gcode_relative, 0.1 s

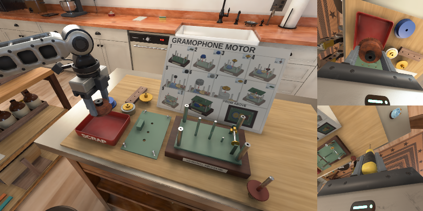R 403 -365 325, 2 -1 -100, -25 -97 0, 29. L 414 330 132, 0 0 -100, 100 1 0, 60. Base. Head 18 41. Camera 120 27 456, 72 24 -66, 31 -95 0

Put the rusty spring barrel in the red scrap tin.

T1 G91 G1 X0.0 Y0.0 Z0.0 A0.0 B0.0 C0.0 S18.9
T2 G91 G1 X0.2 Y1.0 Z-15.7 A0.0 B0.0 C0.0 S49.5
